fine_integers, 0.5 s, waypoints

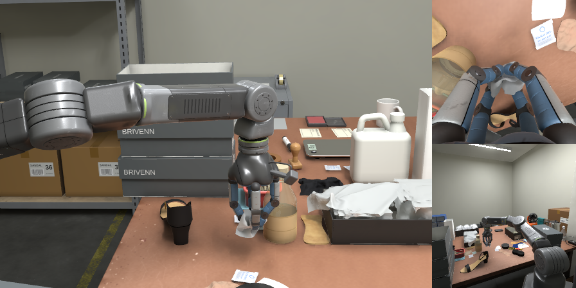R 580 -335 83, 0 -1 -100, -76 65 0, 5, tips 0 -10 148, 11 0 148, 0 11 148, -12 0 149. Camera -157 -1075 578, 62 72 -30, 75 -66 -3
57994,-33471,8295,13224,-28472,76,513,0,-1005,14774,1078,-31,14830,-38,1108,14842,-1172,33,14863

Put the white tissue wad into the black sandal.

57982,-33474,9249,13221,-28466,62,0,0,102,14418,-285,-38,14263,-2,-302,14289,267,-4,14295
